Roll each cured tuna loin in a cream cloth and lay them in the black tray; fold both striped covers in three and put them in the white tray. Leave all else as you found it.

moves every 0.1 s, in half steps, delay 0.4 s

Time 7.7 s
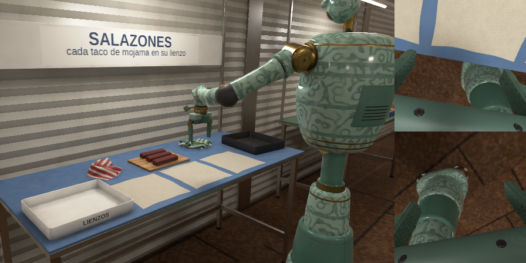C514 R681606709499600500593501536110e727571656 L508602640501600500574500567110e533538573

hold
R500498500 L500498500
Re504504506 Le498502499
Re508508511 Le495506497
Re512512515 Le493508496
Re514514521 Le491510495
Re517516524 L501496498e491512495
Re518518527 Le489514495
R500496500e519518532 Le489514495
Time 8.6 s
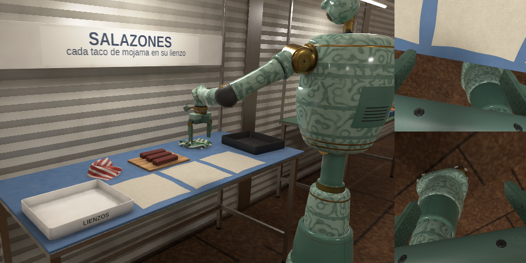C514 R681606709499600500593501536110e728572658 L508602640501600500574500567110e532538573

Re520516535 Le488514496
Re518516534 Le488514496
Re518514534 L502500501e490514497
Re520510535 Le490514497
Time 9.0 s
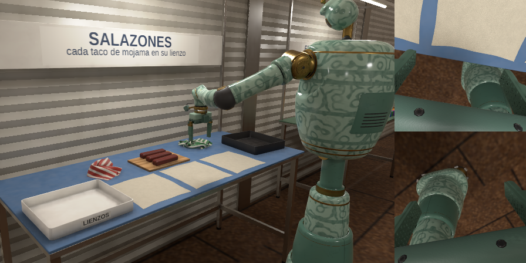C514 R681606709499600500593501536110e732577664 L508602640501600500574500567110e530542571

Re522506536 Le490514497
R501500498e518506534 Le492514498
Re517504529 L501500498e492512498
R500500500e510502523 Le495508497
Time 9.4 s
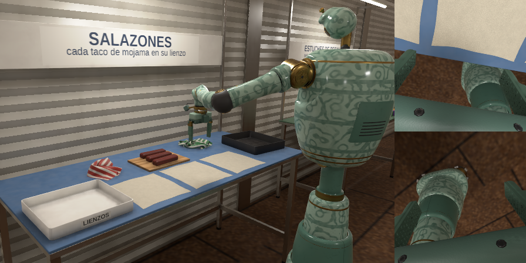C514 R681605709499600500593501536110e737580672 L508602640501600500574500567110e528545570

Re507502517 Le496506498
hold
Re502502505 Le498504499
hold
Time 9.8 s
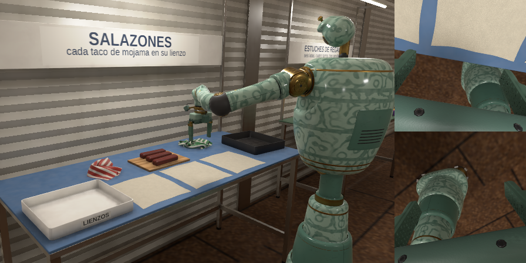C514 R681606709500600500593500536110e740580677 L509602640501600500574500567110e526547570

hold
R500500500 L500500500
hold
hold
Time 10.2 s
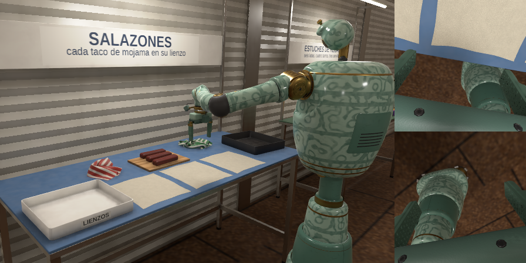C514 R681605709499600500593501536110e741581679 L508602640501600500574500567110e526548570

R500500500500484500497 L502500501500512500497
R500500500500470500495 L502500501500524500495
R500500500500464500500 L504500502500528500500
R500502500500462500497 L504500502500530500497
R501502498500462500500 L503500504500530500500
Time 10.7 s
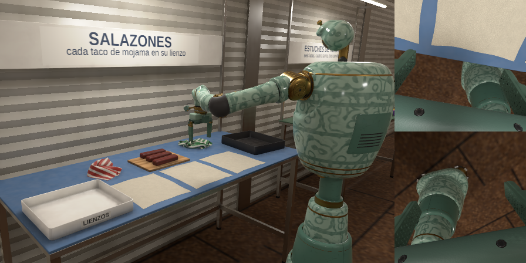C514 R681606709499600500593501536110e741581680 L508602640501600500574500567110e526548570

R503500499500464500497 L503500504500528500497
R500500500500464500500 L504500502500528500500
R500500500500462500500 L502500501500530500500
R501500498500462500500 L502502501500530500500
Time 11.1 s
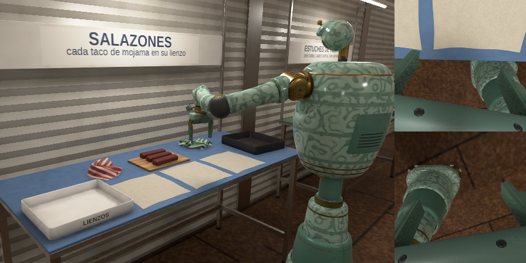C514 R681606709500600500581501558102e741580680 L509602641501600500586500551102e526549570

R501500498500464500495 L504500502500528500495e504514502
R500500500500464500500 L504500502500528500500
R500500500500462500497 L504500502500530500497
R500500500500464500500 L503500504499528502500
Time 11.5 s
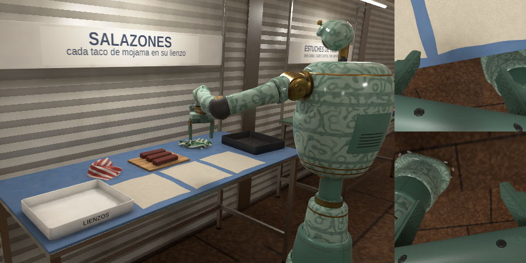C514 R681606709500600500562501579099e742580680 L510602641501600500595499531099e526550571

R501502498500464500497 L504500502500528500497
R503502499500464500500 L504500502500528500500
R500500500500462500500 L504500502500530500500
R500500500500462500500 L504500502500530500500
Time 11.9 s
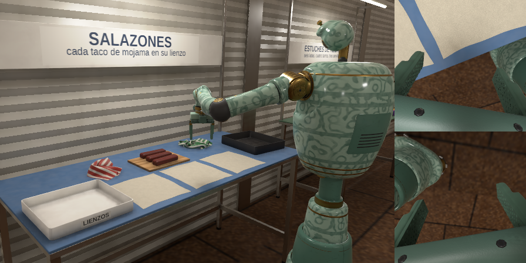C514 R681606709500600500537500593091e742580680 L510602642501600500600499510091e527553572

R500500500500464500495 L504500502500528500495e505514503
R501500498500464500500 L504502502500528500500
R501500498500462500497 L502500501500528500497
R500500500500462500500 L502500501500528500500
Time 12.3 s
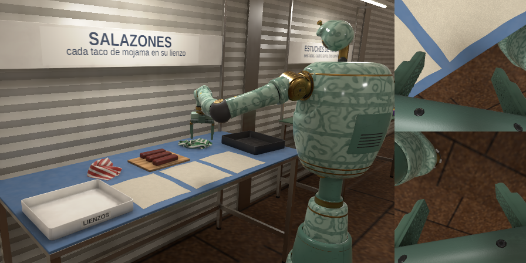C514 R681606709500600500510500599088e742580680 L511603642500600500599499488088e527554572

R500500500500464500500 L503500504502530501500
R500500500500464500500 L503500504502530501500
R500500500500464500495 L504500502500528500495
R500500500500464500500 L504500502500528500500
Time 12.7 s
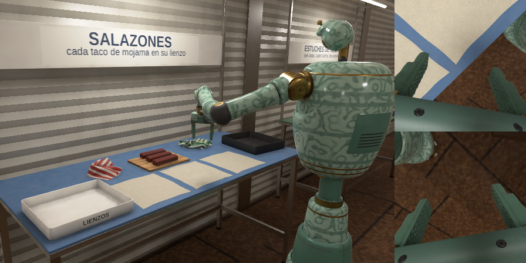C514 R681607709500600500482500598080e742580680 L511603643501600500594499467080e528556573

R501500498500462500497 L504500502500530500497e504512506
R501500498500462500500 L504500502499530502500
R502500501500466500500 L504500502499526502500
R502500501500480500500 L502500501500516500500
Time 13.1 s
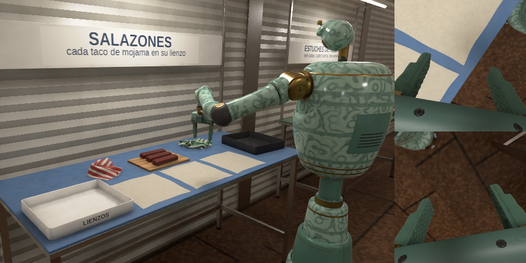C514 R681607709500600500456500590075e742580680 L512603643500600500585500447075e528558573

hold
hold
R500500500500500500500
R500508500e495516497 L502508501e491484495
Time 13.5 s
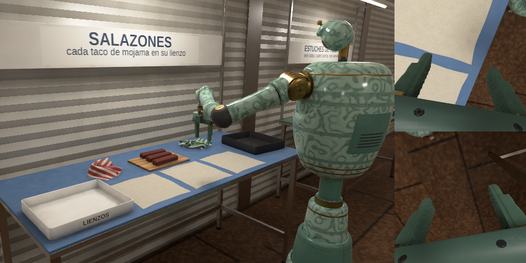C514 R681607709500600500433500574072e742580680 L512603644500600500571500430072e529560574

R500522500e491534495 L500522500e482474491
R501536498e495544497 L498536499e480480490
R501548498e498548499 L500546500e485496494
R500554500e499550497 L501552498e490510497
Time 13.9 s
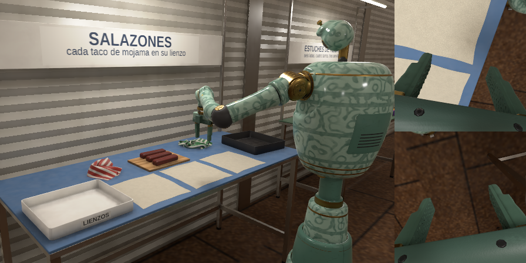C514 R681607709500600500430500572072e742580680 L512603644500600500570500428072e529560574

R500550500e498548499 L501548498e492516498
R500542500e500544504 L500542500e493520501
R500540500e501542507 L500540500e493522501
R500542500e502542505 L500542500e495524502
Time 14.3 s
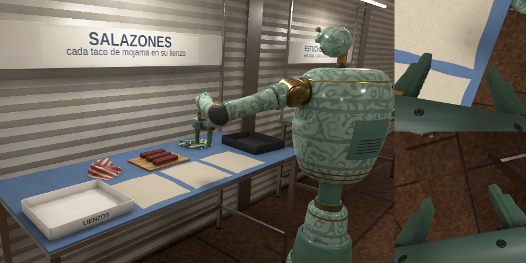C514 R681616709500600499431501572072e741589679 L513612644500600500570500428072e525557573

R501542498e502542505 L501542498e495524502
R501540498e504542506 L501540498e495524502
R500534500e503536513 L501534498e495520502
R500520500e504524513 L500520500e496512500
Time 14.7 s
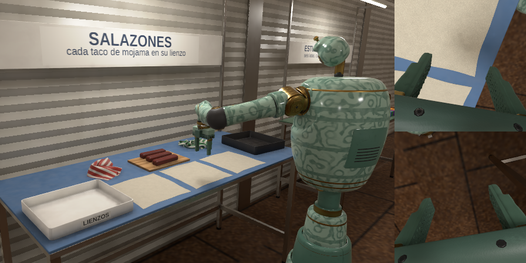C514 R681626709500600499431500572072e741599679 L512622644500600500570500428072e524561573

Re503510508
L501498498
hold
hold
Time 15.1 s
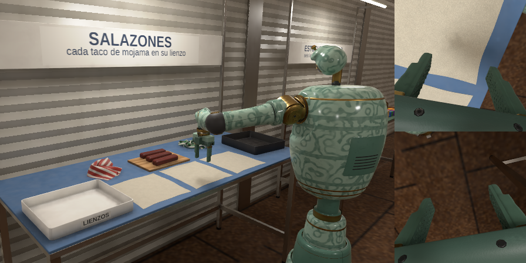C514 R681634709500600500431500572072e741608681 L512630644500600500570500428072e523566573

hold
B501501500
B503503500
B507506500
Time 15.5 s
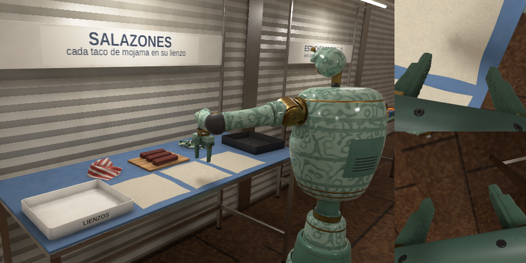C514 R681634709500600500431500572072e742609682 L512630644500600500570500428072e523566572

B511511500
B515515500
B518518500
B522521500
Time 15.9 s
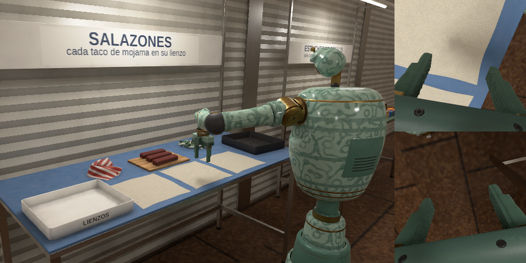C514 R680634709500600500431500572072e741609682 L512630644500600500570500428072e522566573

L500500500 B525524500
B527526500
B529528500
B530529500
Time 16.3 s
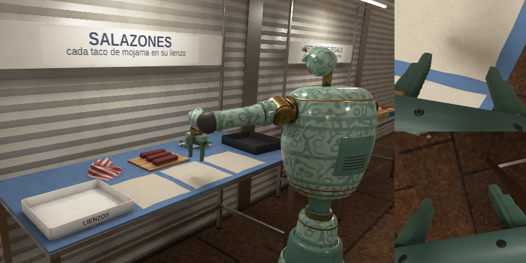C514 R671634713500600500431500572072e733609686 L503631648500600500570500428072e514566576

B531531501
B531531501
B531530500
B530529500
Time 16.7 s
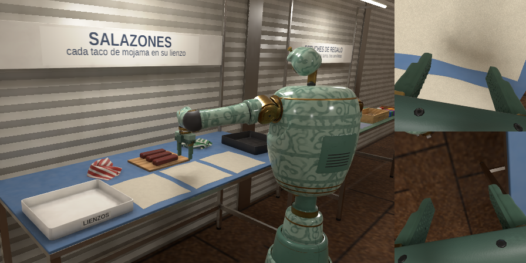C514 R656634721500600500431500572072e719609692 L488631656500600500570500428072e500566583

B529528500
B527526500
B525524500
B521521500
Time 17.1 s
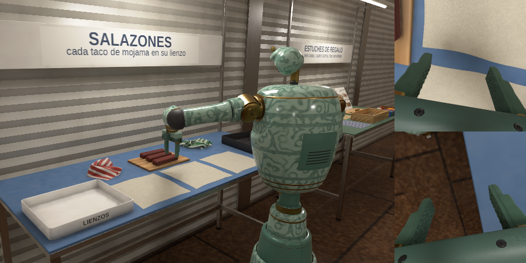C514 R639634728500600499431500572072e702609700 L470631663500600500570500428072e483566591

B518518500
B514514500
B511511500
B507507500
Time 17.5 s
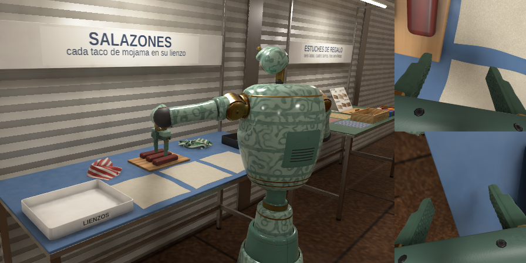C514 R624634735500600499431500572072e687609707 L456631670500600500570500428072e468566598

hold
hold
hold
L518506534500498500497
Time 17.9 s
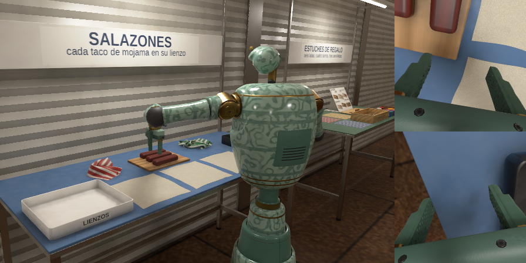C514 R617634739500600499431500572072e678609711 L448631673500600500570500428072e459566602

L534516569500498500493
L541520582500498500500
L539518574499496502496
L533520562
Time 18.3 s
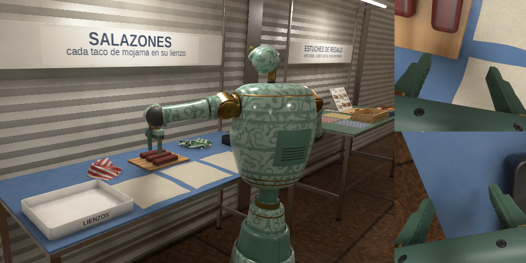C514 R617634738500600500431500572072e677609712 L449631674500600500570500428071e458566602

L527522552502498501497
L519524537502498501500
L512526524500496500500
L508528511
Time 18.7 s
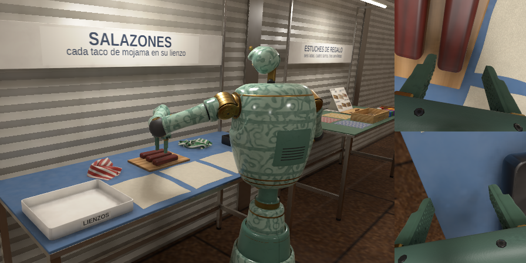C514 R617634739500600500431500572072e677609712 L457635690500600499571500430061e460582616

L503528504
L503530499
L502532501
L500536500
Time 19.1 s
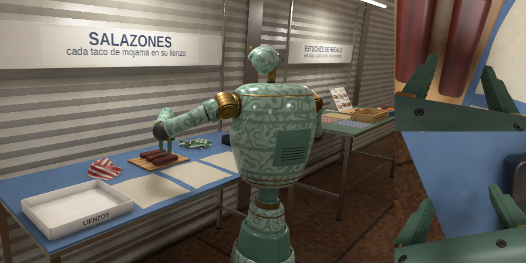C514 R617634739500600500431500572072e677609712 L461641698500600499573500432058e463588625

L500534500
L500522500
hold
hold
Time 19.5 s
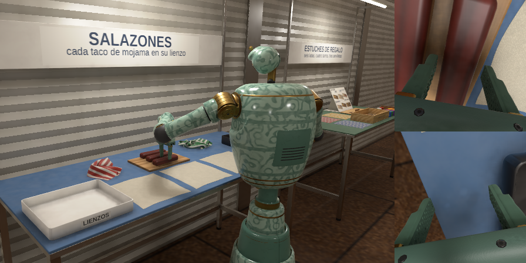C514 R617634739500600499431500572072e677609712 L461648698500600500573500432058e465592626

hold
L501498498
L501498498502500501496
hold
L500500500500500500496
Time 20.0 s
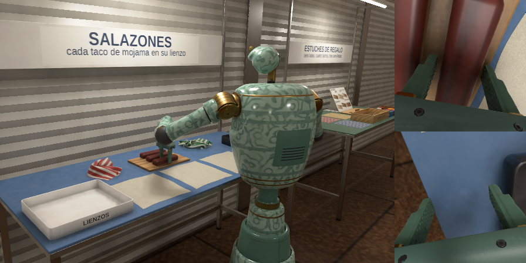C514 R617634739500600499431500572072e677609712 L461652698500600500573500432058e466594626

hold
L500498500500500500496
hold
L501498498500500500496
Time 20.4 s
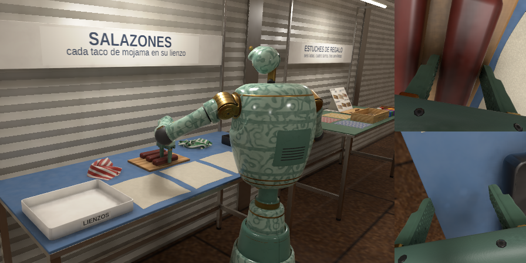C514 R617634739500600499431500572072e677609712 L461651698500600500573501432050e466594625

hold
L500500500500500500496
hold
L500500500500500500506
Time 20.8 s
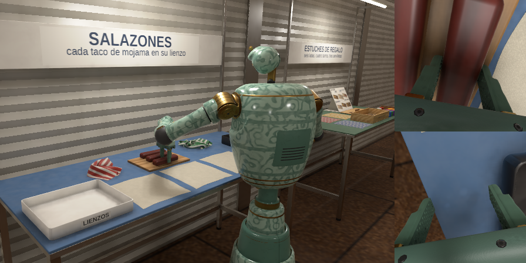C514 R617634739500600499431500572072e677609712 L461651698500600500573500432046e466594626

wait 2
L504472500
L508448497
L513444497
L518456500
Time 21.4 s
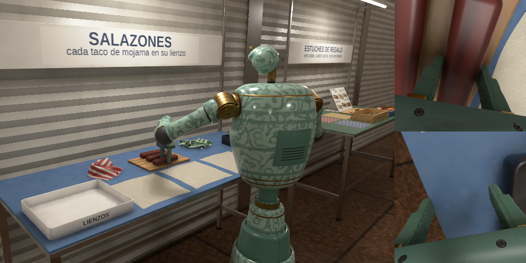C514 R617634739500600499431500572072e677609712 L461651698500600500573500432044e466594626

L525474504
L530490507500502500500
L545498509
L555498515500502500500
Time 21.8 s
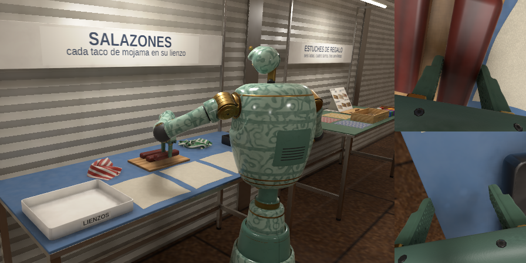C514 R617634739500600499431500572072e677609712 L463643698500600500573500432044e464590625

L569498520
L578498524e516520535
L586498526500502500500
L591500529
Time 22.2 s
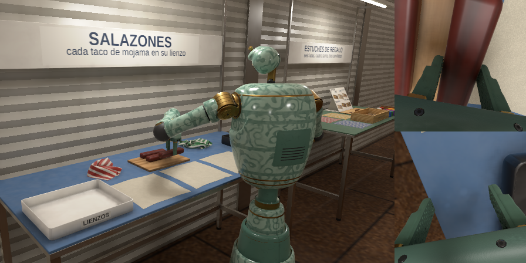C514 R617634739500600499431500572072e677609712 L471641699500600500572500431044e464590627

L596500531501502498500
L600500533
L603500532e539520565
L603500532500502500500e544520568
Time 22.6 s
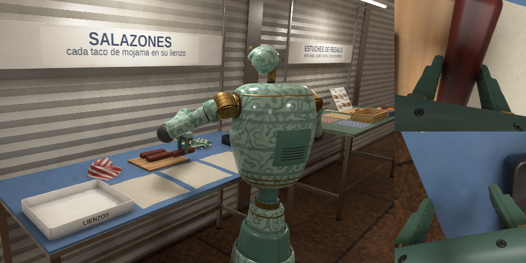C514 R617634739500600500431500572072e677609712 L488641705499600500572500430044e467593634

L602500534e547514567
L598500532e549510566
L594500531501502498500
L589502528
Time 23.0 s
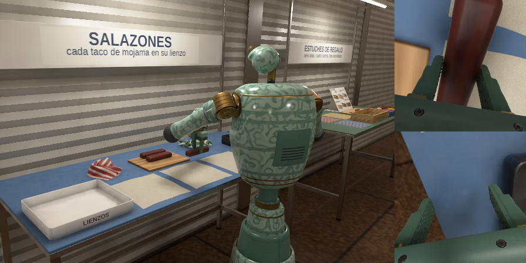C514 R617634739500600499431500572072e677609712 L510641712500600500571500430044e473597647

L581502526
L572502521502502501500
L562500519e548508534
L555504515
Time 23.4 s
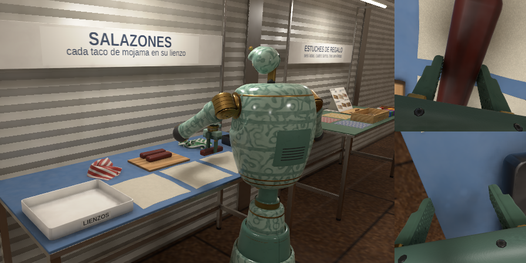C514 R617635739500600499431500572072e677609712 L531642719500600500570500429044e484600662

L545514512
L538524508
L530530507
L521532504
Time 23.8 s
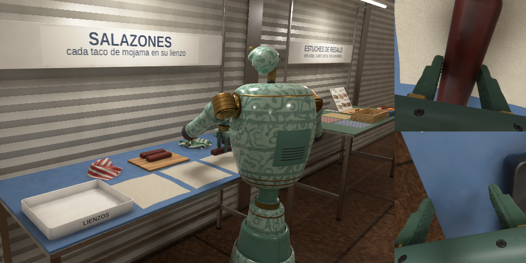C514 R617635739500600499431500572072e677609712 L546643723499600500569501428044e495601671

L511528501
L503522499
L500516500
L500512500
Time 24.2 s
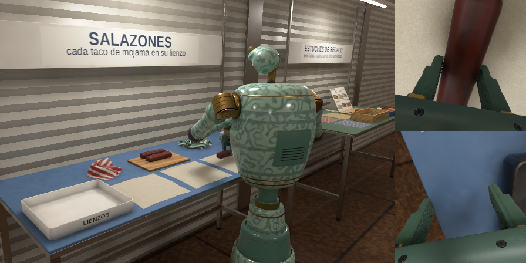C514 R617634739500600499431500572072e677609712 L554649725500600500569500428044e503604674

L501506498
hold
hold
hold
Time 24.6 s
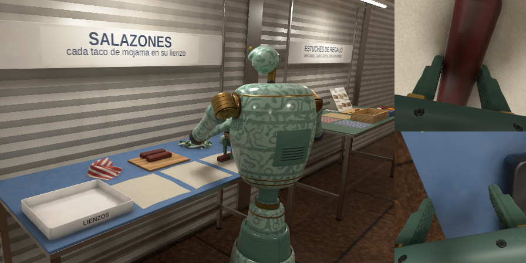C514 R617634739500600499431500572072e677609712 L555654726500600500569500428044e506607672

hold
L500498500500500500514
hold
hold
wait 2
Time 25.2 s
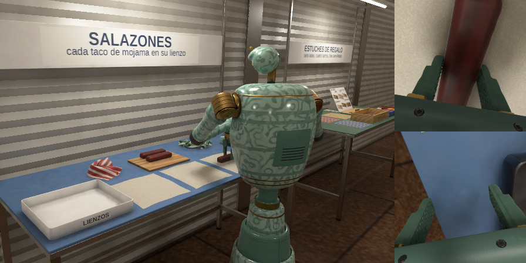C514 R617635739500600499431500572072e677609712 L555654725500600500569501428044e506607672

hold
L498480499
L498458499
L498452499
L499456497e492480512
L496464498
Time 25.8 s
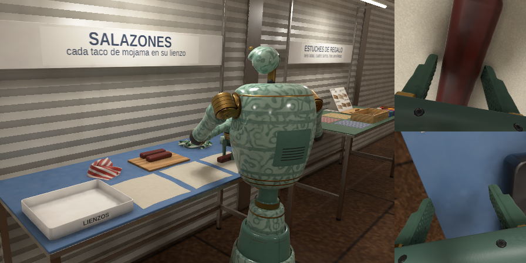C514 R617635739500600499431500572072e677609712 L555654726500600500569501428058e506607672

L496472500
L490484497
L482490495
L470494493
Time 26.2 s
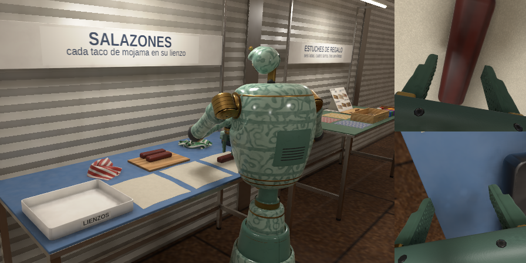C514 R617634739500600499431500572072e677609712 L554645725500600501569501428058e503603675

L459494492
L448494491
L437494490e461498471
L427494489e457500465
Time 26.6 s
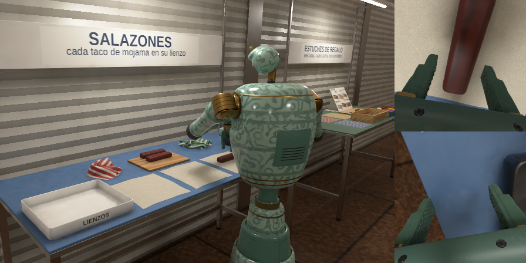C514 R617635739500600499431500572072e677609712 L552641725500600501569501428058e501600675

L419496488e455498461
L411496486e452494457
L407496484e454492454
L404496485e457492453
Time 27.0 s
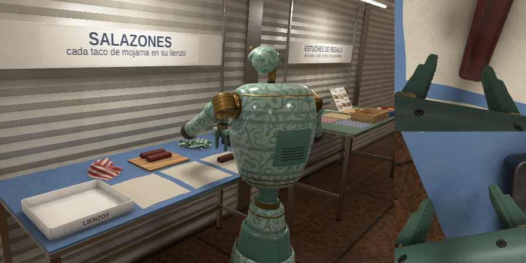C514 R617634739500600499431500572072e677609712 L541640724500600501569501428058e493599670

L400496485e459492452
L398496484e463492454
L396496485499502502500e466490456
L397496485e472490459
